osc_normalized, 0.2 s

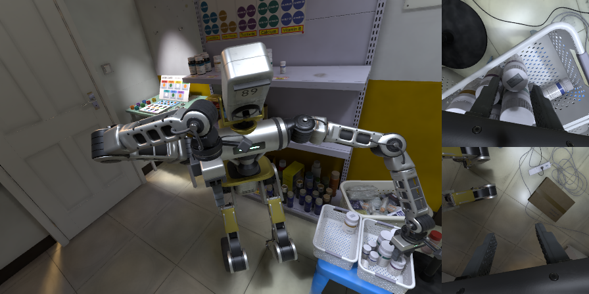R 340 -135 1072, 0 0 -100, 100 9 0, 57. L 337 530 526, 0 0 -100, 9 -100 0, 46. Base. Camera 729 -116 1448, -85 2 -53, 12 98 -15

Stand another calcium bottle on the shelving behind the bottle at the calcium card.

[0.000, 0.000, 0.000, 0.000, 0.000, 0.000, -0.04, -0.002, 0.000, -0.117, 0.000, 0.000, 0.000, 0.16, 0.000, 0.000, 0.000]
